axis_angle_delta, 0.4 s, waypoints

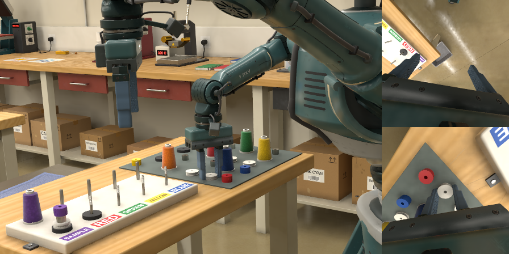R 309 -377 14, 0 0 -100, 93 36 0, 32. L 448 130 280, 0 0 -100, 0 100 0, 110. Base. Camera 339 1143 479, 1 -98 -22, -100 0 -5

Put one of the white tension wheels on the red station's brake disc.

right position: 0.4 0.5 4.0; gripper: 0.0
left position: 0.0 0.0 0.0
